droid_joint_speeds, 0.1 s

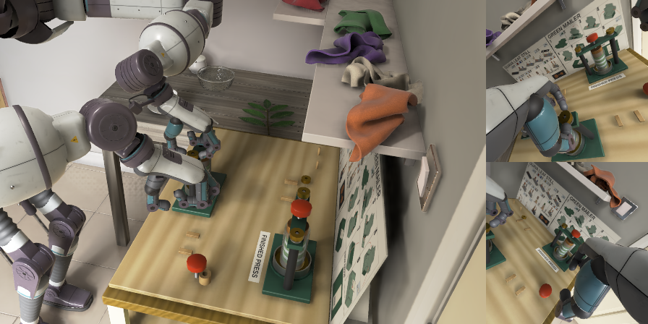R joints 104 70 -77 119 69 -60 32, 687 -276 231, 2 1 -100, 93 37 2, 29, tips 24 24 134, 25 92 135, 8 54 93. L joints 115 26 -95 122 51 -101 110, 624 -36 189, 1 2 -100, -96 -29 -2, 16, tips 22 -33 133, 29 -83 135, 9 -55 87. Torso joints 454. Base. Camera 936 -907 841, -16 80 -58, 97 24 6

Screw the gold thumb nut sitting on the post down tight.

[0.00, 0.00, 0.00, 0.00, 0.00, 0.00, 0.00, 0.76, 0.000, 0.000, 0.000, 0.000, 0.000, 0.000, 0.000, 0.000, 0.000, 0.00, 0.00, 0.00, 0.00, 0.00, 0.00, 0.00, 1.00, 0.005, -0.037, -0.010, 0.004, 0.046, -0.016, 0.000, 0.000, 0.000, 0.000, 0.000, 0.000, 0.00]
